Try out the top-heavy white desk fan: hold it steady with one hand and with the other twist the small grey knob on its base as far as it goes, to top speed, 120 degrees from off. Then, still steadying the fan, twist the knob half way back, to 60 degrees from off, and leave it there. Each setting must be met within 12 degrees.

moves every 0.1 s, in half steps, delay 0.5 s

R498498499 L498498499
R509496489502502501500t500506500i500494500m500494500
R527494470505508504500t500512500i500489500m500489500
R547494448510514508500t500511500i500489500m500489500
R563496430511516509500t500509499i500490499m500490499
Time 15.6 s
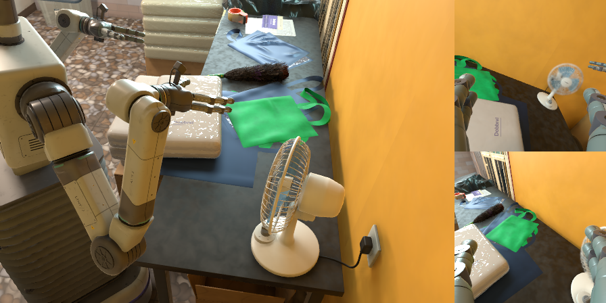C543 R491633445563536569574499433126t500425646i512574647m488574647e440699375 L423647547595508469475458413126t500575645i512426647m488426647e306713560

R572498419513518510500t500507500i500489500m500489500
R572500417513520510500t500506500i500489500m500489500
R572500419514520508500t500506500i500488500m500488500
R572502419516520509500t500506500i500489500m500489500e505500504
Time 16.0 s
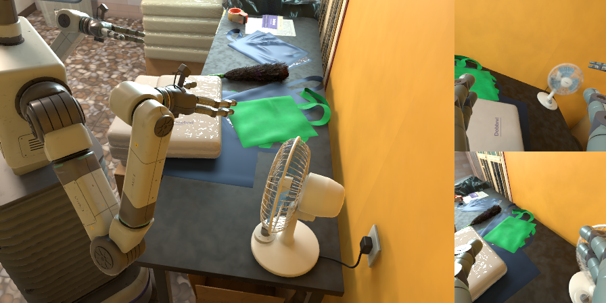C543 R495632441565535567571502430114t500434646i512565647m488565647e440700375 L423647547595508469475458413126t500575645i512426647m488426647e306713560

R570506418515520510500t500507500i500489500m500489500e509498506
R570510416515520510500t500508500i500488500m500488500e508496501
R567514419515520510500t500509500i500488500m500488500e505496498
R568522417517520511500t500509500i500495500m500495500e507496499 L496498500
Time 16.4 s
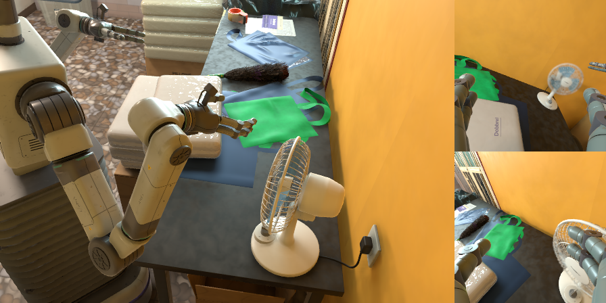C543 R511633424571534562561514422092t500443646i512552647m488552647e439700375 L423647547595508469475458413126t500575645i512426647m488426647e306713560

R566526421516520513500t500509500i500495500m500495500e506496500
R563534424516520513500t500509500e506496500
R560542427517518516500t500501500i500498500m500498500e506496500
R558550431517518516500t500509498i500492498m500492498
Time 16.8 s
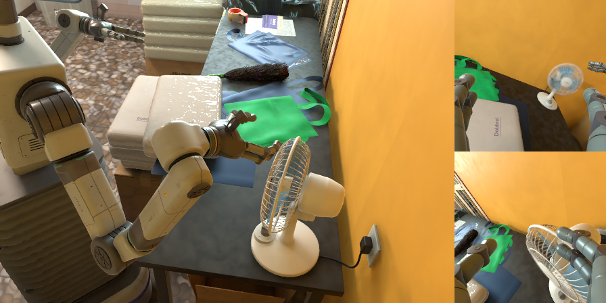C543 R526635406576533556549528417069t500452646i512538647m488538647e440700375 L423647547595508469475458413126t500575645i512426647m488426647e306712560

R557560434517516517500t500503500i500499500m500499500
R552572441514514519500t500502500
R546582450511512520500t500501501e503502503
R537586461509510521500t500502500e502502505
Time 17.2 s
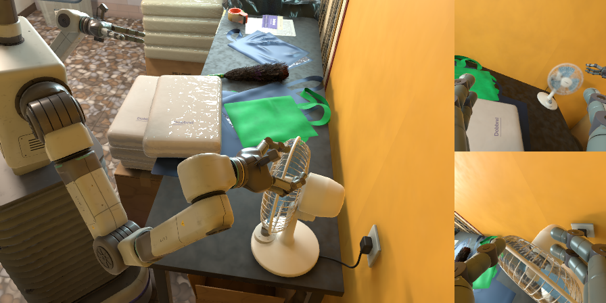C543 R541642389580534549534542416052t500462646i512532647m488532647e441698375 L423647547595508469475458413126t500575645i512426647m488426647e305712559

R533596470509508521500e500504504
R531598478507506520500e501502503
R527600487506504522500e505502504
R528602494506502522500e509498506
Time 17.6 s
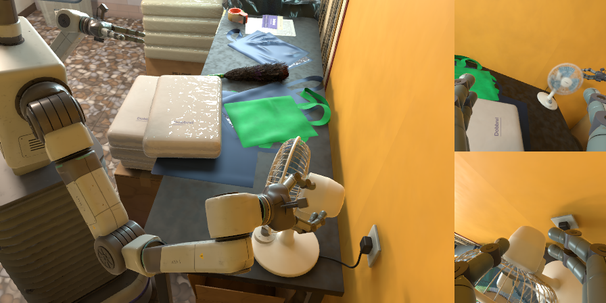C543 R553657376580539545519556419047t500466646i512530647m488530647e442698375 L423647547595508469475458413126t500575645i512426647m488426647e305712559

R527602502507500520500e510498508
R525602512507500520500e513498510
R525598523507500520500e518498514
R527596530507498520500e524494516
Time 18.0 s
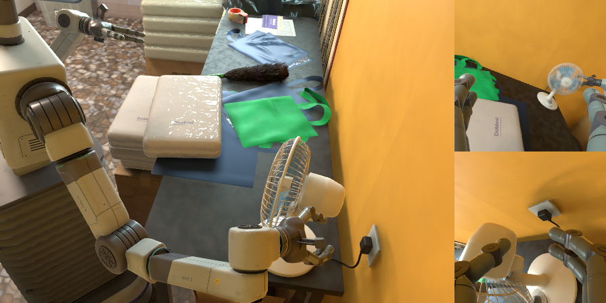C543 R560678370575549545506563422046t500468646i512530647m488530647e443698376 L423647547595508469475458413126t500575645i512426647m488426647e305713560

R523586529506498517500e526492515
R518572525503498514500e523492513
R513552520503500510500e519494512
R507534516501500507500e513494510
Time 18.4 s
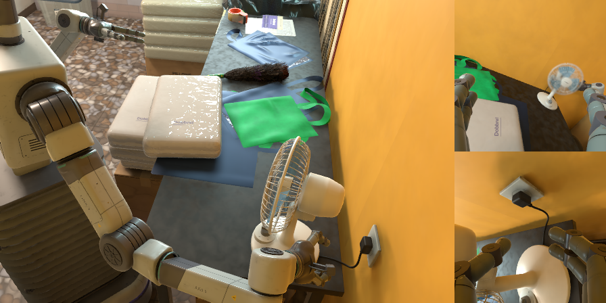C543 R567701371567557548495567426046t500468646i512530647m488530647e445698377 L423647547595508469475458413126t500575645i512426647m488426647e305713560

R502520512502500505500e509496506
Re506498502
hold
hold
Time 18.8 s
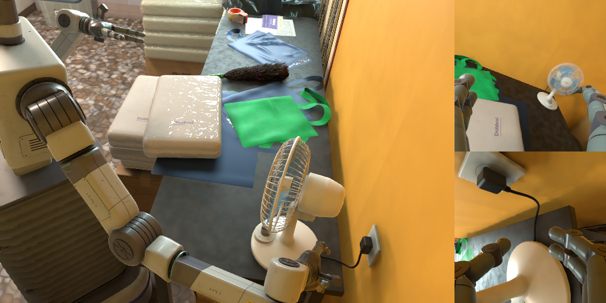C543 R572719377559563551489569428046t500468646i512530647m488530647e450697380 L423647547595508469475458413126t500575645i512426647m488426647e305713560

hold
hold
hold
R496492500
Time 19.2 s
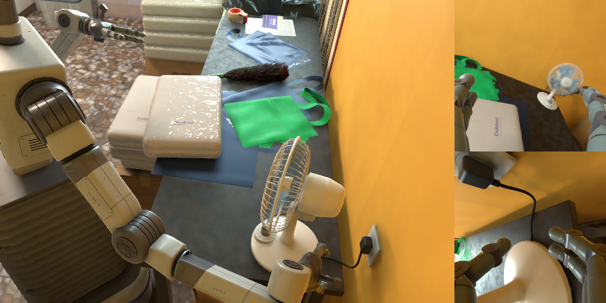C543 R572723379557564552486569429046t500468646i512530647m488530647e452696382 L423647547595508469475458413126t500575645i512426647m488426647e305713559

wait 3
R500512511
R506528522
R511542530
R512546535
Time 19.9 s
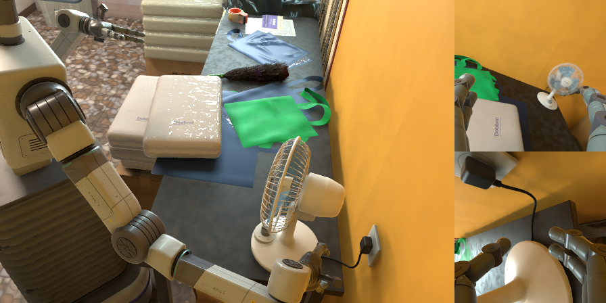C543 R572722379557564552486569429046t500468646i512530647m488530647e451696381 L423647547595508469475458413126t500575645i512426647m488426647e305713559

R509544532
R506536528
R497522523
R489514522e491516516
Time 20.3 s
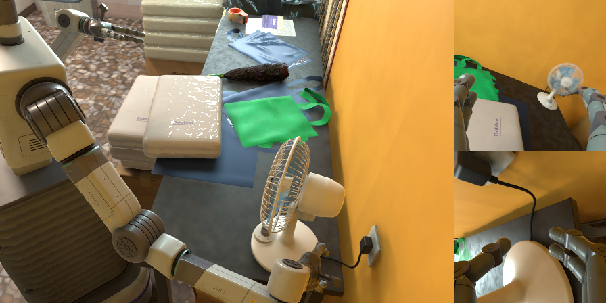C543 R573726381557564552486569429046t500468646i512530647m488530647e452697383 L423647547595508469475458413126t500575645i512426647m488426647e305713559

R485504520e488516514
R486498518e489514511
R489496517
R490496520
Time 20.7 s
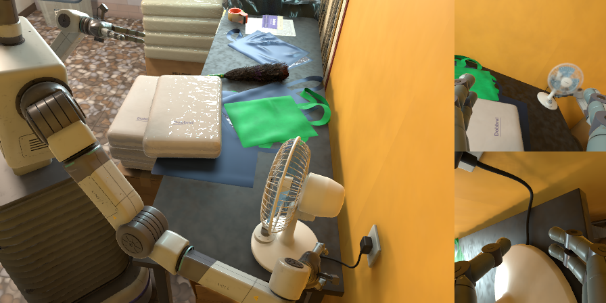C543 R576735387557564552486569429046t500468646i512530647m488530647e453698386 L423647547595508469475458413126t500575645i512426647m488426647e305713560

R489496522
R488500525
R485502526m500494499
R485504526m500492499
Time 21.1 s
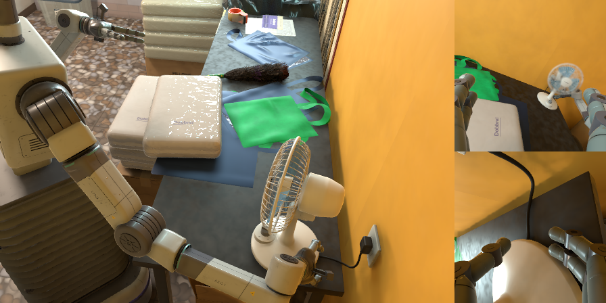C543 R574738391557564552486569429046t500468646i512530647m488530647e450701389 L423647547595508469475458413126t500575645i512426647m488426647e305712559

Rm500490499 L497498503
R490504515503500503500m500489499 L497498501
Rm500488499
Rm500487498
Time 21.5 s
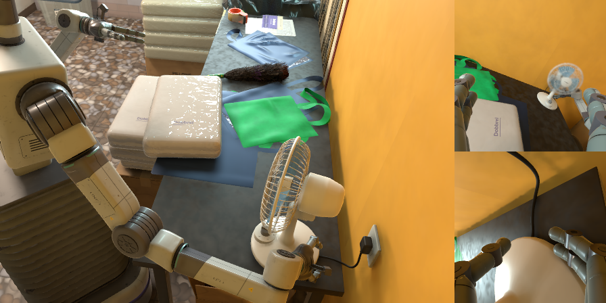C543 R573737394558564551487569429049t500468646i512530647m488537647e448703390 L423647547595508469475458413126t500575645i512426647m488426647e305713559

R494502510m500487498
Rm500487498
R493500512m500486498
R491500518
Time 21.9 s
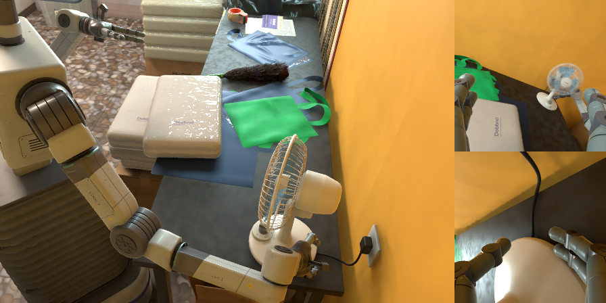C543 R572737396558564551487568428049t500468646i512530647m488537647e447704390 L423647547595508469475458413126t500575645i512426647m488426647e305713559

R488500525m500486498
R485498531m500486498 L495498502
R485498533
R485498531m500486498
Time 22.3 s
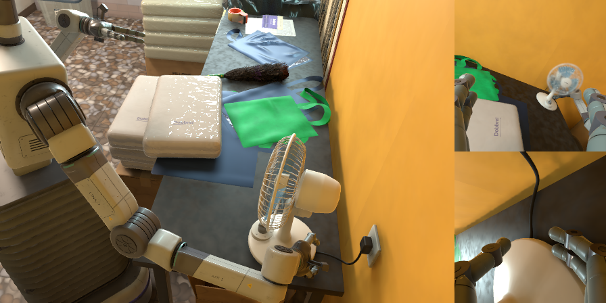C543 R572737396557564551487568428048t500468646i512530647m488534647e447704390 L423647547595508469475458413126t500575645i512426647m488426647e305713559

R487498527e494510515
R489498522m500486497e497508514
Rm500486497e501504509
hold
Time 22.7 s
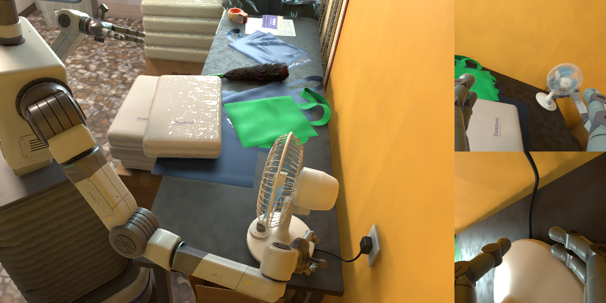C543 R571737399557564551487568428047t500468645i512530647m488533647e446705391 L423647547595508469475458413126t500575645i512426647m488426647e305713559

R493496506
hold
R494494504 L497498501t500498500i500502500m500502500
R497482490m500488497 L513500490t500493500i500507500m500507500
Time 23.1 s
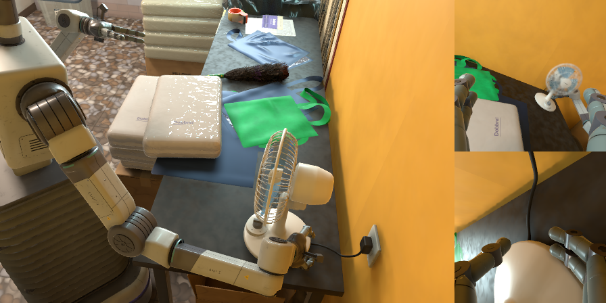C543 R570738403557564551487568428046t500468645i512530647m488532647e444707393 L423647547595508469475458413126t500575645i512426647m488426647e305713560

R499464470500502500500 L532502474501500498500t500488500i500512500m500512500
R493456443491508496500m500495499 L554504457501500496500t500489500i500511500m500511500
R484462422477514493500m500507502 L568504443504500495500t500491500i500511500m500511500e575512502
R476468419470518488500m500510502e456508471 L575506437504500495500t500494500i500511500m500511500e582514490
R473466422469518485500m500509502e450512475 L577508436504500495500t500495500i500511500m500511500e579514480
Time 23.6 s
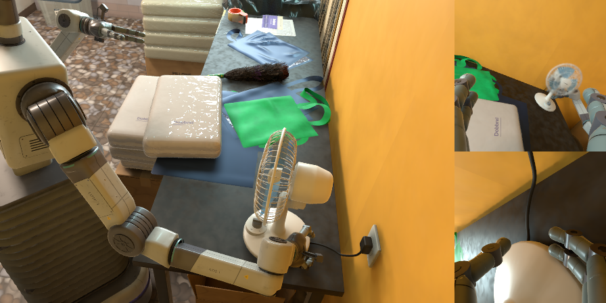C543 R570738403557564551487569428045t500468646i512530647m488530647e444707393 L424647547595508469475458413126t500574646i512428647m488428647e305713560

R469470433468514483500e445514480 L577512438505502493500t500494500i500511500m500511500e571514473
R468474446467512480500e445516486 L574514439504502491500t500493500i500504500m500504500
R468482457468510478500m500501500e442520494 L575516437505502487500t500492500i500504500m500504500
R468488468468506478500e440520499 L576518436506502485500t500492500i500503500m500503500
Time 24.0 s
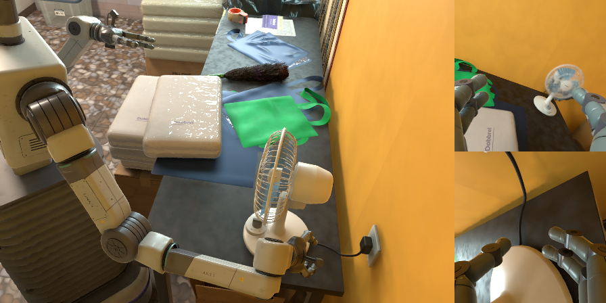C543 R568730390562567540484561423042t500468645i512530647m488524646e442706388 L436649537595506469474460412101t500560646i512442647m488442647e315714561

R465496475468502477500 L574522435506502485500t500498500i500505500m500505500
R464500483469500475500 L571522436504502484500t500502500i500501500m500501500
R461506491468498477500 L572526434502504484500t500498500i500501500m500501500
R460504499468496477500 L569528435502504484500t500496500i500503500m500503500
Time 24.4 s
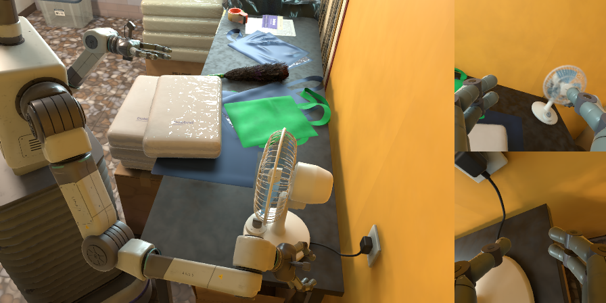C543 R562725377574565518483544412046t500468645i512530647m488530647e430709383 L453652524595502469471464411083t500553646i512453647m488453647e330717556

R456506508468492478500 L567530436504502484500t500484499i500512499m500512499
R453510515469488481500e430498498 L567532434504500484500t500498500i500499500m500499500
R446508528471482482500e427488483 L566532432506502485500i500496500m500496500
R437508544474476485500 L566532434508502486500t500506500
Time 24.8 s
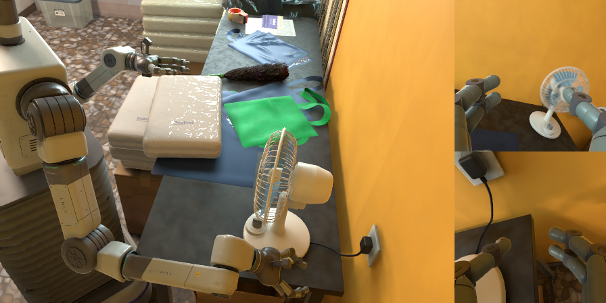C543 R555725371584553503487526404046t500468645i512530647m488531647e416713384 L469656510594492467466471411076t500549646i512456647m488456647e341718549

R434504562478472489500 L564532437509504489500
R433500581483470493500 L566532434510508491500
R434496588490472498500 L565530436512510496500
R434494594494472500500e456466469 L566532434515512500500
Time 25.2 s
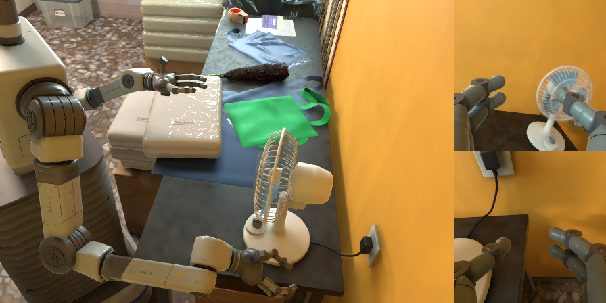C543 R547727373591541498496504400046t500468645i512530647m488531647e402714384 L484663496592483465462477410064t500541646i512460647m488460647e350717546

R437494593496472500500 L562530432516516502500
R437494593497472503500 L563532435519518506500
R444492581497476503500 L555526444519514507500
R455492564499482504500 L540520454516510509500
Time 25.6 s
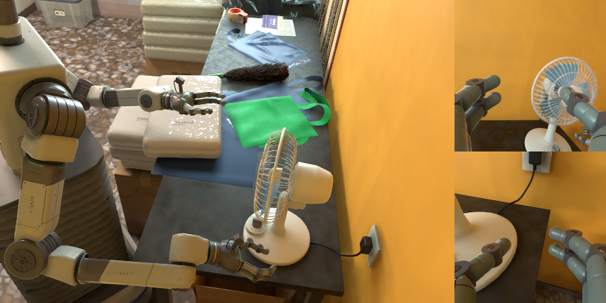C543 R533728387593535511515489402046t500468645i512530647m488531647e386708376 L498670482589479460457487411072t500545646i512456647m488456647e365709550

R465492549499486502500 L528514464514508508500
R473494534499488502500 L522508479512506507500
R483496521 L513504490
hold
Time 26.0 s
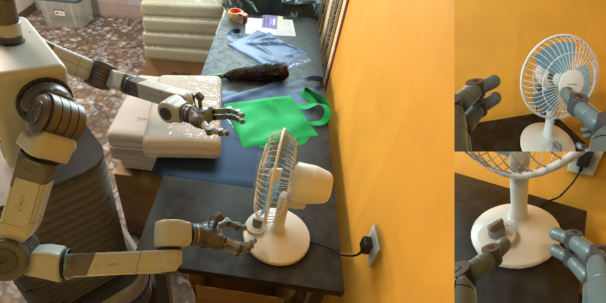C543 R520728407589538527534486407046t500468645i512530647m488531647e377701371 L512678467584486448447497415072t500545646i512456647m488456647e386690556

L496498499502500501500
L496494500
hold
R497494501 L496494500
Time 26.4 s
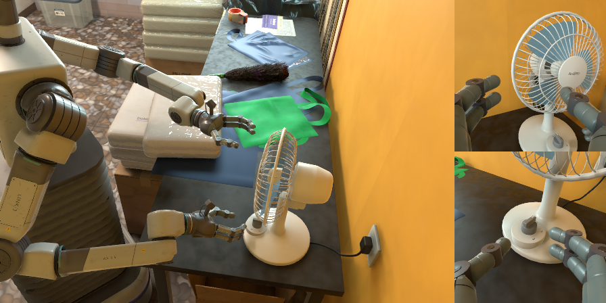C543 R514727416585539534543486411046t500468645i512530647m488531647e374697368 L518681461582494443443502418072t500545646i512456647m488456647e397675554

Re500512504 Le502514501
Re500522506 L496494500e504530506
R498496499e500528504 Le506546507
Re501530503 Le508550507
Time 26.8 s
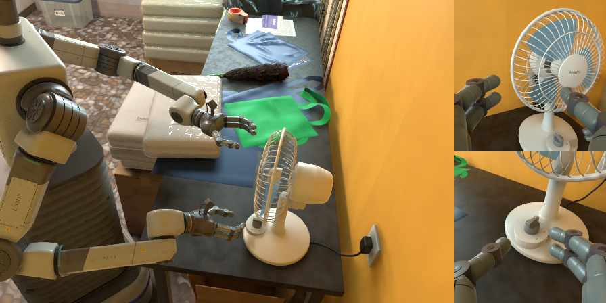C543 R513727417585539535543486411046t500468645i512530647m488531647e374697368 L519681460582495443443502418072t500545646i512456647m488456647e398673554

Re501528503 L498494499e507554505
R497496501e501526503 L496496499e507552503
Re502522501 Le506544500
R498498499e502516501 Le506532500
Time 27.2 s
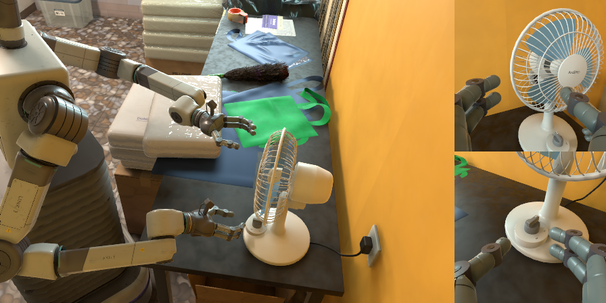C543 R513727417585540535543486411046t500468645i512530647m488531647e374699368 L518681460582496443443502418072t500545646i512456647m488456647e399676555

Re503510499 L496496499
hold
hold
R496496500
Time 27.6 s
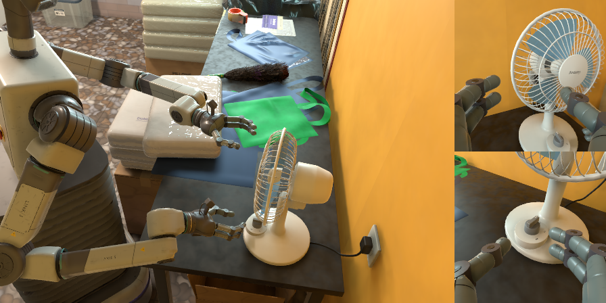C543 R514727417585540535543486411046t500468645i512530647m488531647e374704369 L519682461582496443443502418072t500545646i512456647m488456647e400688556

hold
Lt500501500i500498500m500498500
R506500502 L506498496t500502500
R516504504 L518500488
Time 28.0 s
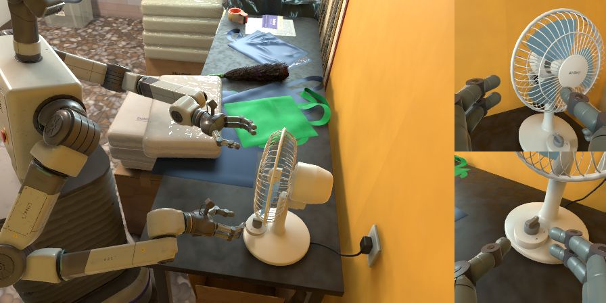C543 R514727417585539535543486411046t500468645i512530647m488531647e374706369 L519681460582495443443502418072t500545646i512456647m488456647e400693556

R526510504 L531502478
R535514505 L542504472
R534512507 L542504472
R526510506 L533502477
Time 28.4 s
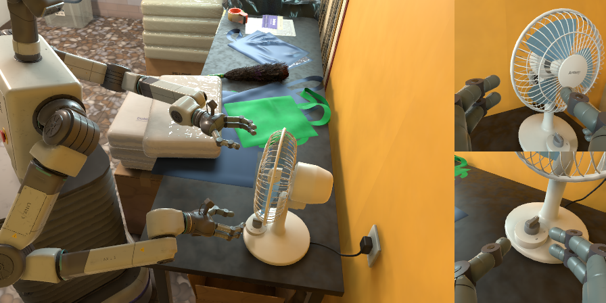C543 R514727417585539535543486411046t500468645i512530647m488531647e373706369 L519681460582496443443502418073t500546646i512455647m488455647e400693556

R514504503 L518498488
L504496495
hold
L496498500
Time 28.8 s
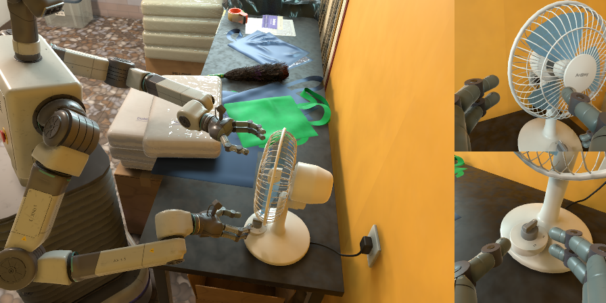C543 R520730418585539535543486411046t500468645i512530647m488531647e379710369 L527683455582495442443502418075t500547646i512455647m488455647e406685551

hold
hold
hold
R497498501 L492494499
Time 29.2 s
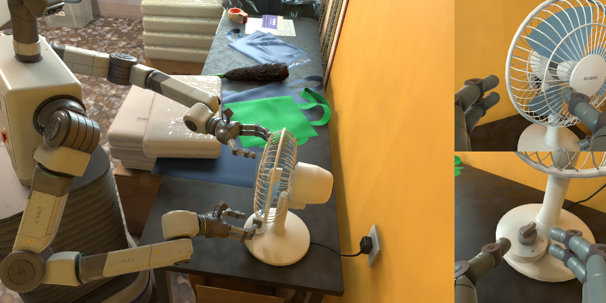C543 R523731419585539535543486411046t500468645i512530647m488531647e383712370 L530683453582495443443502418075t500547646i512455647m488455647e410677546

hold
R498498499
R498498499
hold
Lt500502500i500497500m500497500
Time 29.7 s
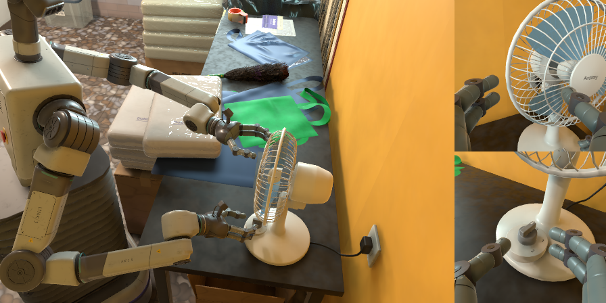C543 R523731418585539535543486411046t500468645i512530647m488531647e383712370 L531683453582496443443502418075t500547646i512455647m488455647e410678546

R499500502 L505496493
R504502501 L514496486i500498500m500498500
R506504500 L517496483
R506504500 L513496488
R505504504
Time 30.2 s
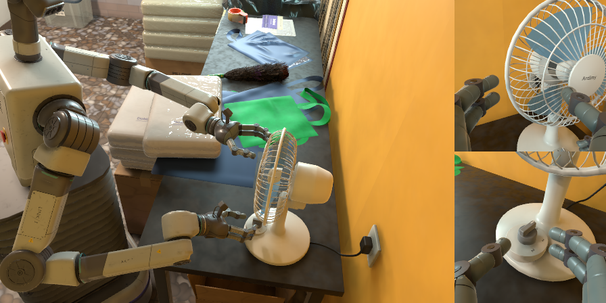C543 R523732418585539535543486411046t500468645i512530647m488531647e383712370 L530683453582496443443502418075t500547646i512454647m488454647e410678546

R503502503
R504502501
R506504500
R507504499 L496498499
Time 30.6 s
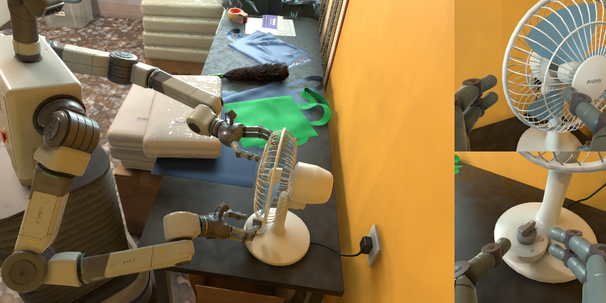C543 R524733418585540535543486411046t500468645i512530647m488531647e384712370 L534683450582495442442502418079t500549646i512452647m488452647e412674543

R505502498
R503500497
R503498499
hold
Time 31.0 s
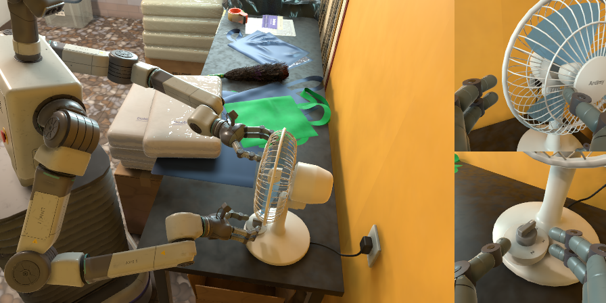C543 R526734419585539535543486411046t500468645i512530647m488531647e386713370 L534683450582495443443502418079t500549646i512452647m488452647e412672541

hold
hold
hold
hold
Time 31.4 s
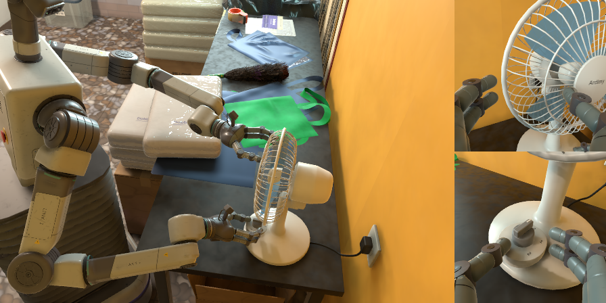C543 R527735418585539535543486411046t500468645i512530647m488531647e387713369 L534683450582496443443502418079t500549646i512452647m488452647e412672541

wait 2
Lt500494500i500504500m500504500
Li500502501m500502501
Lt500494500
Lt500495500i500502501m500502501
Lt500495500
Lt500496500
Lt500496500i500502500m500502500
Lt500497500
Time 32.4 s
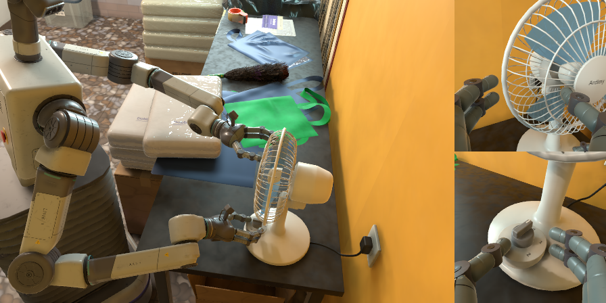C543 R527735418585539535543486411046t500468645i512530647m488531647e388714369 L534683450582496443443502418073t500545646i512454647m488454647e412672541

Lt500497501i500502501m500502501
Lt500497501i500502501m500502501
Lt500497500
Lt500496500i500503500m500503500
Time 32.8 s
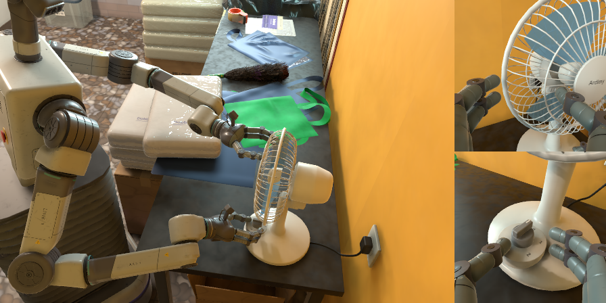C543 R527735418585539535543486411046t500468645i512530647m488531647e388714369 L534683450582496443443502418065t500539646i512456648m488456648e412672541

R500496500 Lt500496500i500503500m500503500
R504496495 Lt500496500i500503500m500503500
R510496491 Lt500496499i500503500m500503500
R507496492 Lt500496499i500503500m500503500
Lt500497500i500503500m500503500
hold
R501496498t500502500 Li500502500m500502500
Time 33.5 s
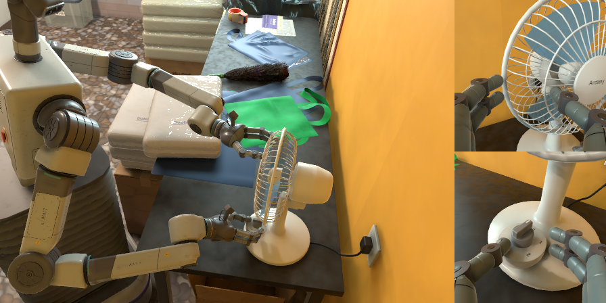C543 R528735418585539535543486411046t500468645i512530647m488531647e388714369 L534683450582496443443502418055t500532647i512460649m488460649e412672541

Rt500503500 Li500502500m500502500
hold
Rt500504500 Li500502500m500502500
Li500502500m500502500
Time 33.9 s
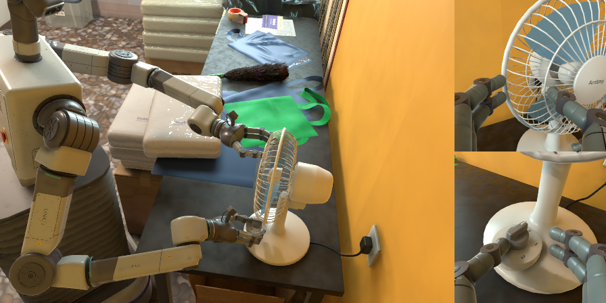C543 R529735417585540535543486411047t500466646i512530647m488531647e389713368 L534683450582496442443502418048t500528646i512463649m488463649e412672541

Li500502500m500502500
Rt500505499 Li500502500m500502500
R502496501 Li500502500m500502500
R505496504t500505499 Li500502500m500502500
R506496507t500505499 Li500502500m500502500
R506496507 Li500502500m500502500
R507496505 Li500502500m500502500
R509496504 Lt500499499i500502500m500502500
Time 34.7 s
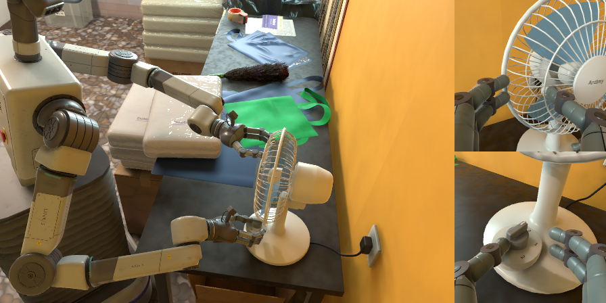C543 R529735417585540535543486411047t500467646i512530647m488531647e389713368 L534683450582496442442502418044t500528646i512467649m488467649e412672541

R509496504 Li500502500m500502500
R507496503t500506500 Lt500499500i500502500m500502500
R502496505 Li500502500m500502500
R497496507 Li500502500m500502500
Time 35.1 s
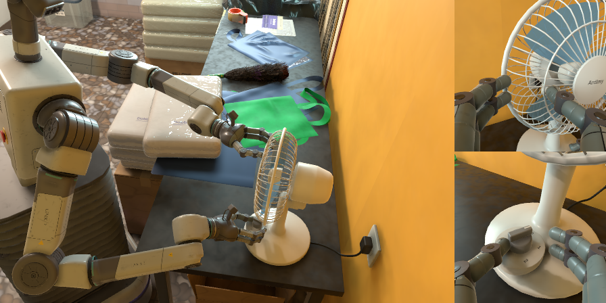C543 R530735419585540535543486411046t500467645i512530647m488531647e390714369 L534683450582496442443502418041t500528646i512469649m488469649e412672541

R492496510t500505499 Li500502500m500502500
R491496511 Li500502500m500502500
R485498505 Lm500502500
R482496497t500497500 L496496499m500502500
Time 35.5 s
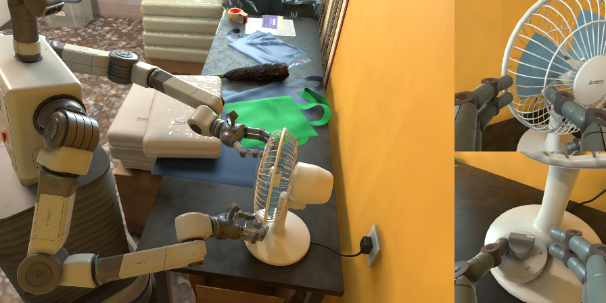C543 R532735420585540535543486411046t500467646i512530647m488531647e392715370 L534683450582496443443502418038t500527646i512471649m488471649e412672541

R482496486t500496501e487490495 Lm500502500
R489496480 Lm500502500
R500498478t500498500 Lt500499500
R506498481
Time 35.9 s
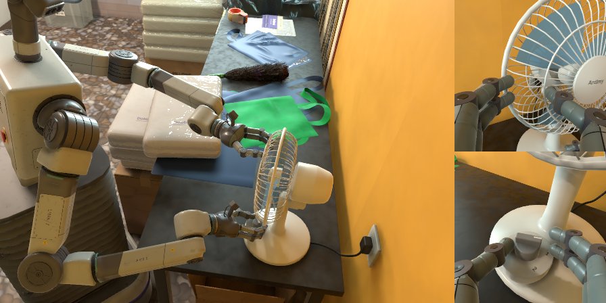C543 R531735422585539535543486411041t500472645i512530647m488531647e392717372 L534683450582496442443502418036t500526646i512473649m488474649e412672541

R507496492
R504496500
R504496506 L496496499
R506498507
